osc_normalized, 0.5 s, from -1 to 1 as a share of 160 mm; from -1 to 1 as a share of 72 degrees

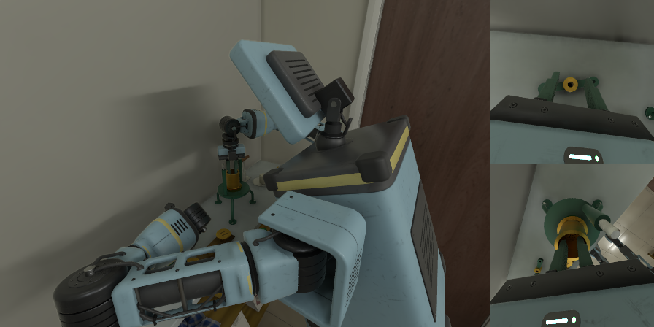R 531 -92 194, 0 0 -100, -64 -76 0, 19. L 520 222 66, 65 -4 -76, -7 -100 -1, 48. Base. Camera -58 530 636, 58 -70 -43, -78 -63 -3

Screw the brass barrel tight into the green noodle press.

[0.000, -0.005, 0.003, -0.003, 0.000, 0.824, 0.65, 0.000, 0.000, 0.000, 0.000, 0.000, 0.000, 0.12, 0.000, 0.000, 0.000]
